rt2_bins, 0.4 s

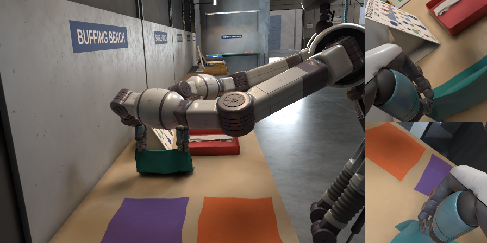R 655 299 143, 0 1 -100, -24 97 1, 0, tips 21 51 152, 30 67 154, 6 65 153. L 840 341 144, 1 0 -100, -23 97 0, 0, tips 22 -51 151, 30 -69 154, 6 -66 152. Base. Camera 208 1539 586, 33 -91 -24, -94 -33 -5

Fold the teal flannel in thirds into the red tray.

0 124 119 155 127 129 126 255 128 128 128 128 128 128 128 128 128 123 120 155 128 128 128 255 128 128 128 128 128 128 128 128 128 128 128 128
